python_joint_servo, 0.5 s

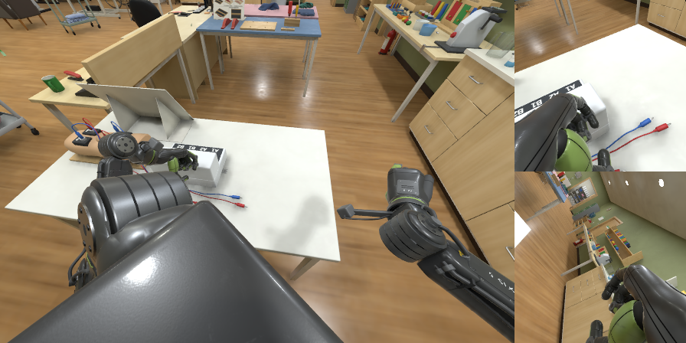R joints 66 27 -83 121 -1 -86 55, 509 -24 251, 60 -17 -78, 75 46 48, 18, tips 17 24 107, 17 70 107, 6 44 74, -10 41 65, -21 39 60. L joints -34 18 74 124 74 -95 3, 176 472 158, 9 -45 -89, -89 -44 13, 19, tips 17 -23 107, 17 -70 107, 6 -44 75, -10 -40 66, -22 -39 60. Torso joints 468. Base. Head 45 52. Camera 74 55 650, 43 44 -79, 71 -71 0
right.servo_j([1.143, 0.465, -1.444, 2.117, -0.012, -1.507, 0.959])
right.gripper.move(0.018)
right.move_thumb(0.017, 0.024, 0.107)
right.move_index(0.017, 0.070, 0.107)
right.move_middle(0.006, 0.044, 0.074)
right.move_ring(-0.010, 0.041, 0.065)
right.move_little(-0.021, 0.039, 0.060)
left.servo_j([-0.589, 0.321, 1.297, 2.160, 1.296, -1.661, 0.051])
left.gripper.move(0.019)
left.move_thumb(0.017, -0.023, 0.107)
left.move_index(0.017, -0.070, 0.107)
left.move_middle(0.006, -0.044, 0.075)
left.move_ring(-0.010, -0.040, 0.066)
left.move_little(-0.022, -0.039, 0.060)
torso.move(0.468)
base.move(0.000, 0.000, 0.000)
head.move(0.787, 0.907)

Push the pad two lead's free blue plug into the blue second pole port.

right.servo_j([1.145, 0.464, -1.443, 2.117, -0.011, -1.509, 0.958])
right.gripper.move(0.019)
right.move_thumb(0.017, 0.023, 0.107)
right.move_ring(-0.010, 0.041, 0.066)
right.move_little(-0.022, 0.039, 0.060)
left.servo_j([-0.656, 0.231, 1.363, 1.755, 1.441, -1.649, -0.544])
left.gripper.move(0.018)
left.move_little(-0.021, -0.039, 0.060)
head.move(0.785, 0.907)
